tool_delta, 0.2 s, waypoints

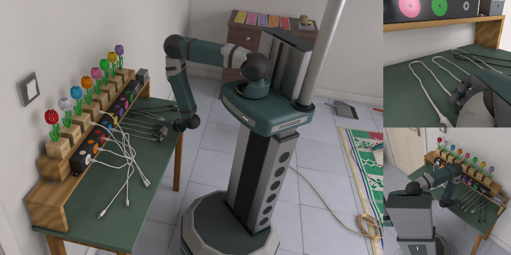R -115 1022 1291, -61 75 -27, -41 0 91, 22, tips 17 21 106, 17 73 108, 6 43 74. Base. Camera 1040, 4 59 81, 100 -7 0

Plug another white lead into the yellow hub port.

R498501503500500500493t500504500i500495500m500500500 B500500500
